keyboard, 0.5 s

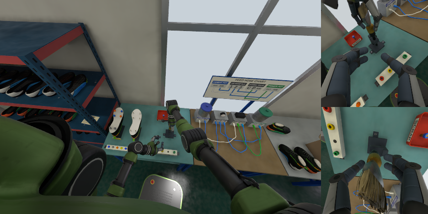R 91 848 434, 0 100 1, -12 -1 99, 43, tips 0 -31 146, 12 29 146, -12 29 146. L -1 812 299, 47 57 67, 63 32 -71, 29, tips 0 24 146, 12 -22 146, -12 -22 146. Base. Camera 1023, 0 79 61, 100 0 0

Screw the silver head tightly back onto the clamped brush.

R> q60 x1
